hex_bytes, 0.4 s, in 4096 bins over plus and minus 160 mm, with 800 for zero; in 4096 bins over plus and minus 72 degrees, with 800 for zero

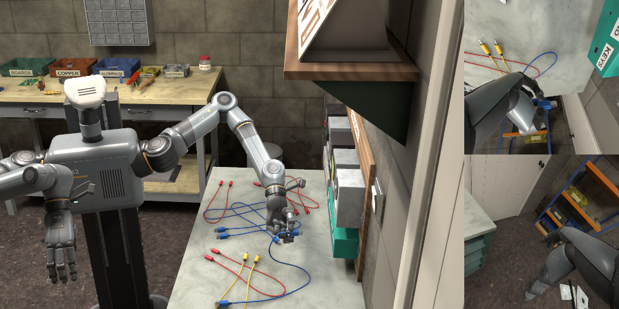R -440 800 1000, 0 100 0, 19 0 -98, 96, tips 17 -13 122, 29 106 123, 6 107 125, -18 107 121. L 148 840 1151, 28 -3 -96, 30 -95 12, 1, tips 15 -33 108, 25 -56 110, 6 -45 63, -14 -43 56. Base. Camera 1002, -1 45 89, 100 3 0

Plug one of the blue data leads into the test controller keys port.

800800800800800800000800800800800800800800800800800800800C145F773D835886874FFF7E78598348007B38418008008007FF8017F4800800800
